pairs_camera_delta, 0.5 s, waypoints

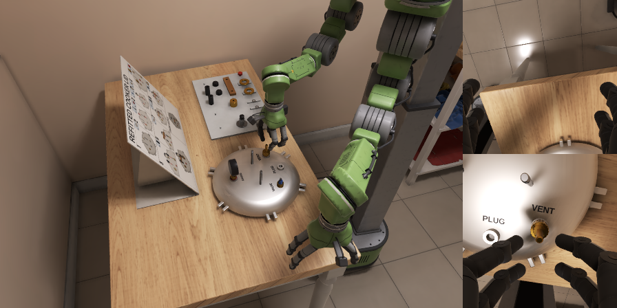R 138 -46 1224, 3 70 72, -45 -63 63, 34, tips 18 -25 146, 18 25 147, -18 25 147, -18 -25 147. L 219 246 856, 3 69 72, -100 7 -3, 126, tips 18 74 147, 18 -74 147, -18 -74 147, -18 74 147. Base. Camera 1730, -3 -70 -72

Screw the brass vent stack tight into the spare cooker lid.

R: position x=-4 y=+20 z=+30 rotation rx=-0.9 ry=-19.8 rz=-20.5 grip=-1 thumb thumb_x=+0 thumb_y=-1 thumb_z=+1 index index_x=+0 index_y=+0 index_z=+1 middle middle_x=+0 middle_y=+0 middle_z=+0 ring ring_x=+0 ring_y=+1 ring_z=+0 | L: position x=+0 y=+0 z=+0 rotation rx=-0.2 ry=+0.3 rz=+0.3 | base forward=+0 left=+0 turn_left=+0.0
